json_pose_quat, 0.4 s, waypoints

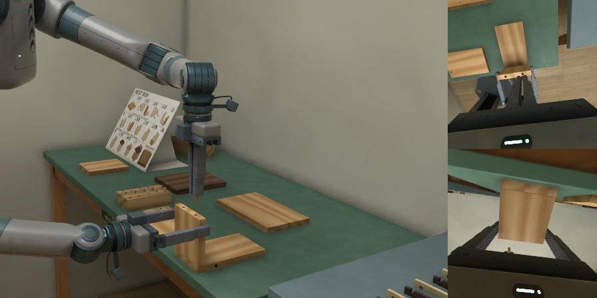R 541 -170 110, 87 50 -1, -50 87 0, 119. L 553 -196 201, 0 0 -100, 48 -88 0, 6. Base. Camera 525 -1381 599, 7 97 -25, 100 -7 3
{"right": {"position": [0.541, -0.170, 0.110], "rotation": [0.681, -0.181, 0.687, 0.181], "gripper": 0.119}, "left": {"position": [0.553, -0.196, 0.201], "rotation": [0.000, 0.969, 0.248, 0.000], "gripper": 0.006}, "base": [0.000, 0.000, 0.000]}

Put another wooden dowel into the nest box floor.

{"right": {"position": [0.541, -0.169, 0.110], "rotation": [0.680, -0.182, 0.687, 0.180], "gripper": 0.109}, "left": {"position": [0.553, -0.197, 0.186], "rotation": [0.000, 0.968, 0.252, 0.000], "gripper": 0.000}}
